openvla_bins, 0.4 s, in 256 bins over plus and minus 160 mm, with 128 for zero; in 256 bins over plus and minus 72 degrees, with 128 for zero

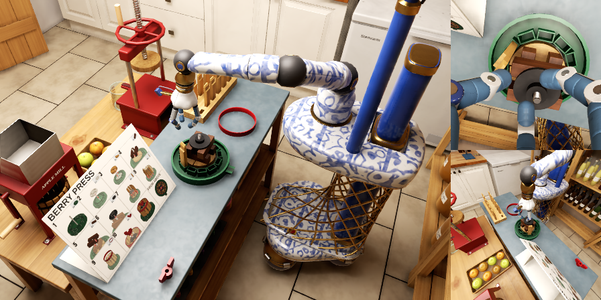R -149 -96 1365, -10 72 69, 66 -47 58, 31, tips 0 -24 146, 20 12 146, -20 12 146. Base. Camera 1164, 1 -67 -74

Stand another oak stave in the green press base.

125 72 190 131 86 80 57 128 128 128 128 128 128 128 128 128 128 128 128
